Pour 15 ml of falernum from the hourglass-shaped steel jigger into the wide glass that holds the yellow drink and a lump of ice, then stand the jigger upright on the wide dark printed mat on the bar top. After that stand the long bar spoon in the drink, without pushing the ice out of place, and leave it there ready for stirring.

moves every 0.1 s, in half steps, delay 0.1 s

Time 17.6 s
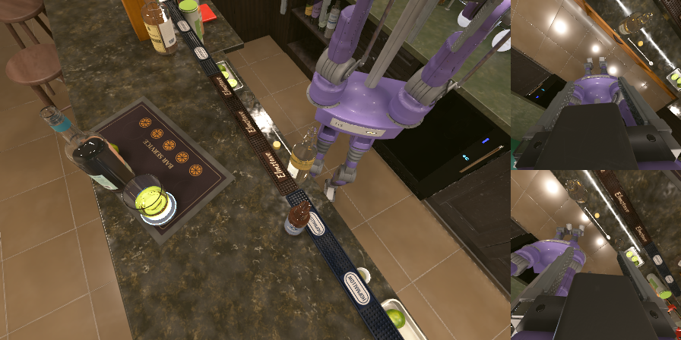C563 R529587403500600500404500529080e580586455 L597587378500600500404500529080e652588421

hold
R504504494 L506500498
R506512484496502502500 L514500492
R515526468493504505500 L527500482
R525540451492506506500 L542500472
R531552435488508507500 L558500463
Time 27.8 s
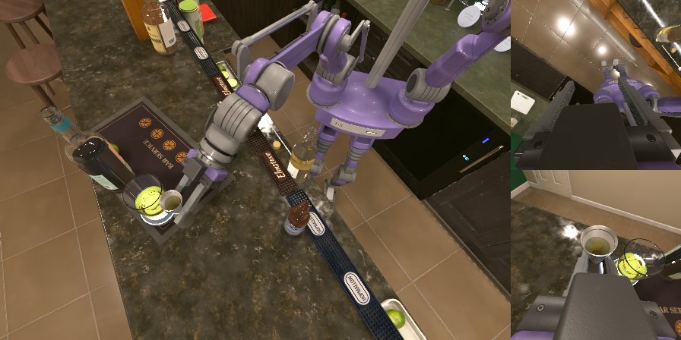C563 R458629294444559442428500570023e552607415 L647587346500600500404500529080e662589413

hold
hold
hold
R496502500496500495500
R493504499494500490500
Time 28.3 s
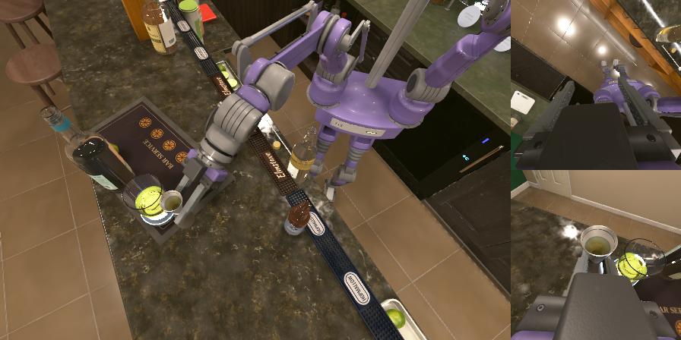C563 R458629294444559442428500570023e552607415 L647587346500600500404500529080e662589413

R486508497489500483500
R481510497484500476500
R482508499480500472500
R485504500477498471500
R488502503477498471500
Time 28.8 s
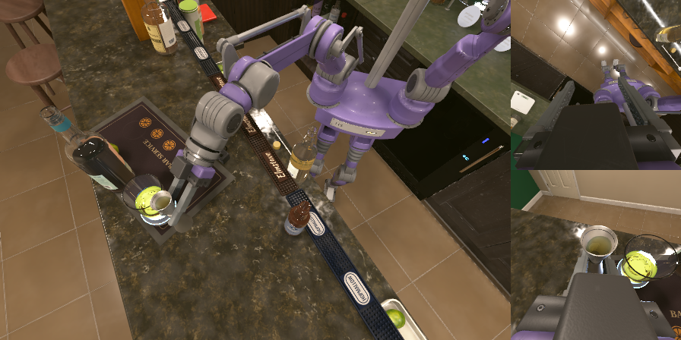C563 R455631294454560435430522569023e547610414 L647587346500600500404500529080e662589413

R492498506480500472500
R495496504480500472500
R497496503477500471500
R497496503477500471500
R497492503479500470500
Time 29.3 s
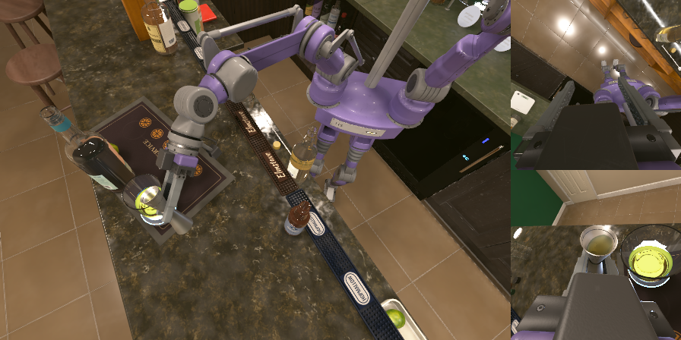C563 R452631295472555421442556559023e541612417 L647587346500600500404500529080e662589413

R496492502479500470500
R500492500477498471500
R500490500478498472500
R500488500480500472500
R500490500479500470500
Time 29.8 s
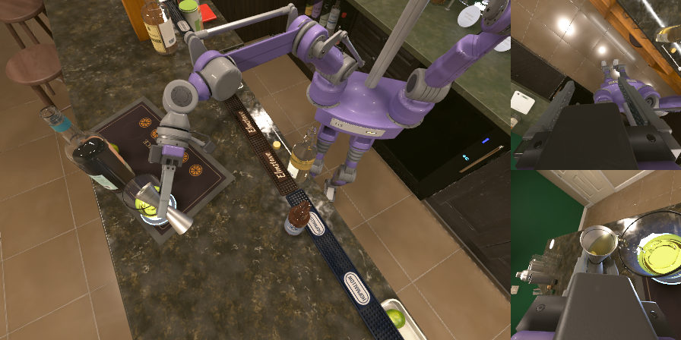C563 R452628295487543411461581545023e537613419 L647587346500600500404500529080e662589413

R500490500477500471500
R498488501478500472500
R499486503480500472500
R497486503479500470500
R497486503477500471500
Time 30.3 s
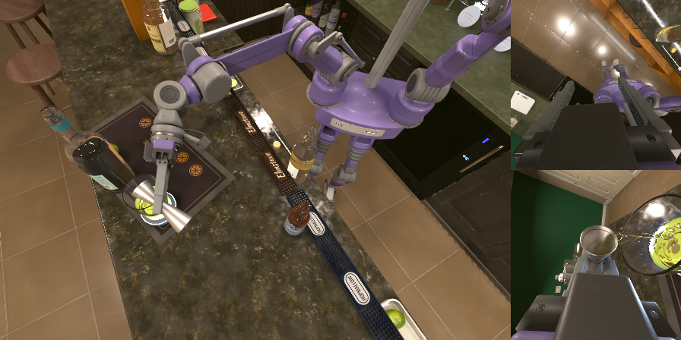C563 R452625295496529404484594529023e535614420 L647587346500600500404500529080e662589413

R495486504477500471500
R493484505479500470500
R493484505479498470500
R492484506477500471500
R490484506477500471500
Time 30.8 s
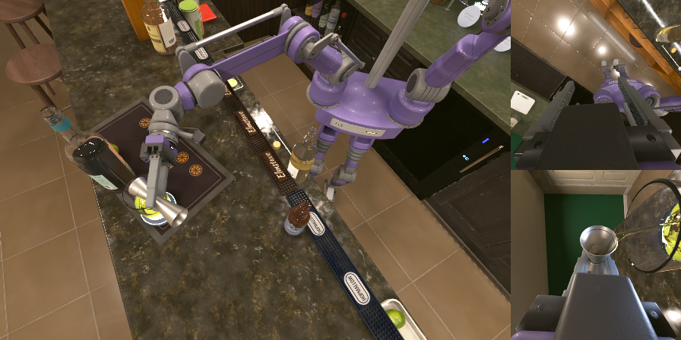C563 R450621296501509400512599509023e533616421 L647587346500600500404500529080e662589413

R492486506478500472500
R492488506481500475500
R492490506485500480500
R495494504491500489500
R499498503496500495500
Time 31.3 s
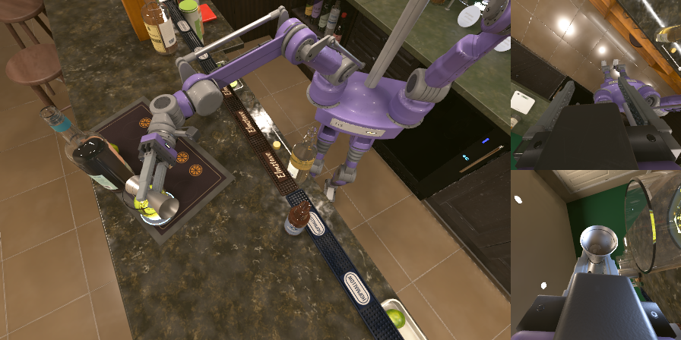C563 R448618298501490401536593491023e531617421 L647587346500600500404500529080e662589413

hold
hold
hold
hold
hold
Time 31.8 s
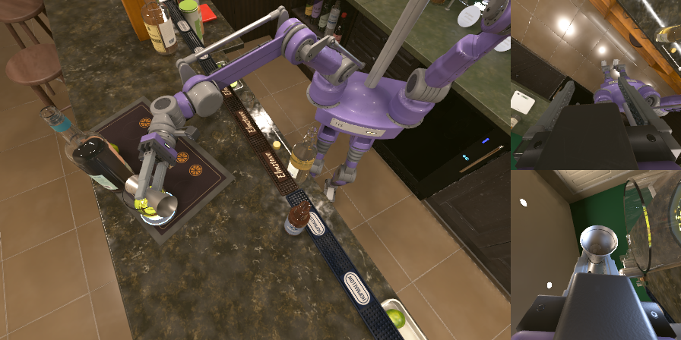C563 R447617298501488401538592489023e531617421 L647587346500600500404500529080e662589413

hold
hold
R501502497503500503500
R503504497508500510500
R507506495512500519500
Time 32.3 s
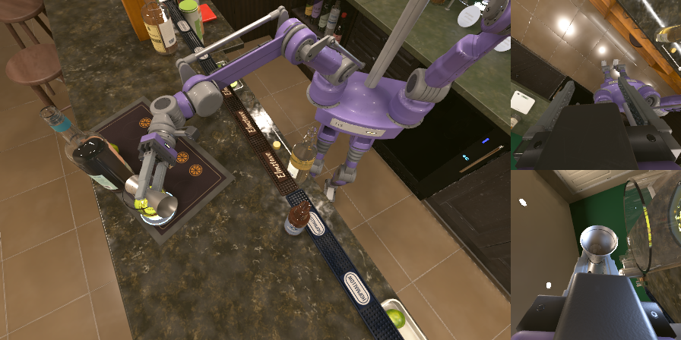C563 R448618298501490401536593491023e531617421 L647587346500600500404500529080e662589413

R510510494516500524500
R510510494520500526500
R510510494522500528500
R508512494523500529500
R508512492521500530500
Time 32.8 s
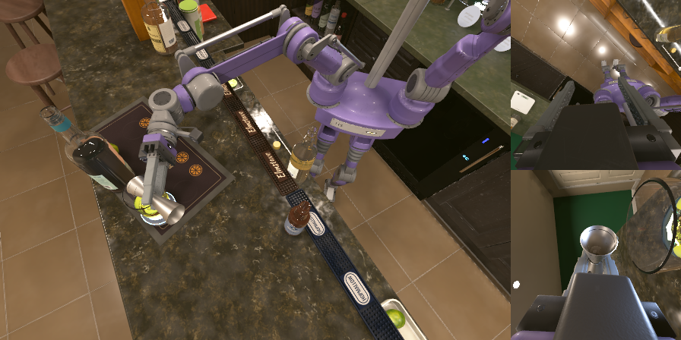C563 R450620296501508400513599508023e533615421 L647587346500600500404500529080e662589413

R507512495521500530500
R505510496523500529500
R504508498523500529500
R504508498521500530500
R503506497521500530500
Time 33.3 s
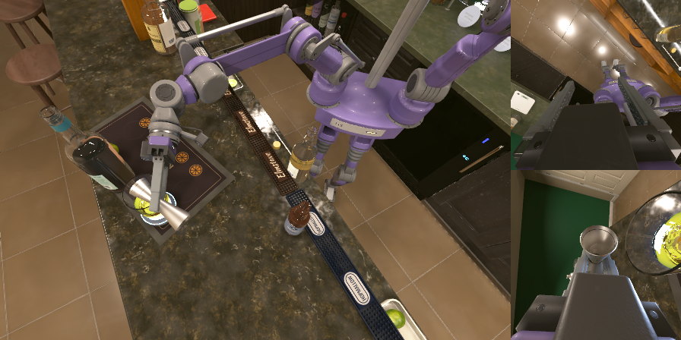C563 R451623295497526404487596526023e534615420 L647587346500600500404500529080e662589413

R504506498523502529500
R502506506522502528500
R503506512520500528500
R503508523523500529500
R503510533523502529500
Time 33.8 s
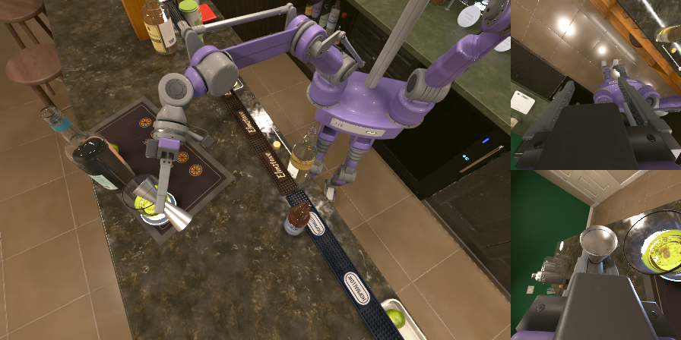C563 R452625297486545412459579546023e539611420 L647587346500600500404500529080e662589413

R503512540523502529500
R505512543523500529500
R503512544523502529500
R502512542523502529500
R501516545523502529500
